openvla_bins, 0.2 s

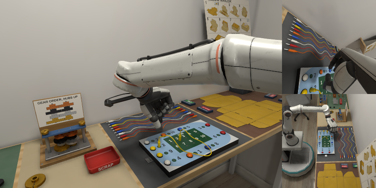R 85 126 688, 44 85 28, 17 -38 91, 8, tips 24 45 155, 25 88 157, 9 62 105, -14 57 94, -30 55 84. Base. Camera 419, -3 -95 -31

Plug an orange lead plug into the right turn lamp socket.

113 126 132 129 107 147 16 128 128 128 128 128 128 128 128 128 128 128 128 128 128 128 128 128 128
